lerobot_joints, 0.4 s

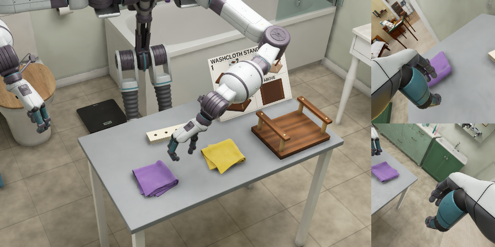R joints 92 93 -78 107 98 -53 -12, 579 -555 1119, 0 1 -100, 92 39 0, 41, tips 21 28 153, 34 89 154, 9 88 154. L joints 84 35 -87 95 88 -47 -27, 663 -28 900, 0 -2 -100, -17 98 -2, 46, tips 21 -25 153, 34 -91 154, 9 -91 154. Torso joints 531. Base. Camera 1981 -495 2221, -72 26 -64, 32 95 2
{"right_j1.pos": 91.9, "right_j2.pos": 93.3, "right_j3.pos": -77.6, "right_j4.pos": 107.0, "right_j5.pos": 97.9, "right_j6.pos": -52.6, "right_j7.pos": -11.5, "right_grip.pos": 34, "right_thumb_x.pos": 21.2, "right_thumb_y.pos": 27.5, "right_thumb_z.pos": 153.0, "right_index_x.pos": 33.6, "right_index_y.pos": 88.5, "right_index_z.pos": 154.3, "right_middle_x.pos": 9.0, "right_middle_y.pos": 88.3, "right_middle_z.pos": 154.2, "left_j1.pos": 83.7, "left_j2.pos": 35.0, "left_j3.pos": -87.4, "left_j4.pos": 94.6, "left_j5.pos": 88.2, "left_j6.pos": -46.6, "left_j7.pos": -27.0, "left_grip.pos": 38, "left_thumb_x.pos": 21.3, "left_thumb_y.pos": -24.9, "left_thumb_z.pos": 153.0, "left_index_x.pos": 33.8, "left_index_y.pos": -91.0, "left_index_z.pos": 154.5, "left_middle_x.pos": 9.2, "left_middle_y.pos": -90.9, "left_middle_z.pos": 154.2, "t1.pos": 530.6, "forward.pos": 0.0, "left.pos": 0.0, "turn_left.pos": 0.0}

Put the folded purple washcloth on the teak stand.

{"right_j1.pos": 92.0, "right_j2.pos": 93.4, "right_j3.pos": -77.6, "right_j4.pos": 107.2, "right_j5.pos": 97.8, "right_j6.pos": -52.5, "right_j7.pos": -11.4, "right_grip.pos": 34, "right_thumb_x.pos": 21.3, "right_thumb_y.pos": 28.0, "right_thumb_z.pos": 153.0, "right_index_x.pos": 33.6, "right_index_y.pos": 88.7, "right_index_z.pos": 154.4, "right_middle_x.pos": 8.9, "right_middle_y.pos": 88.0, "right_middle_z.pos": 154.3, "left_j1.pos": 82.7, "left_j2.pos": 27.3, "left_j3.pos": -88.5, "left_j4.pos": 87.1, "left_j5.pos": 86.4, "left_j6.pos": -46.0, "left_j7.pos": -26.3, "left_grip.pos": 39, "left_thumb_x.pos": 21.4, "left_thumb_y.pos": -24.7, "left_thumb_z.pos": 153.1, "left_index_x.pos": 33.7, "left_index_y.pos": -91.3, "left_index_z.pos": 154.4, "left_middle_x.pos": 9.2, "left_middle_y.pos": -90.8, "left_middle_z.pos": 154.2, "t1.pos": 530.3, "forward.pos": 0.0, "left.pos": 0.1, "turn_left.pos": 0.0}
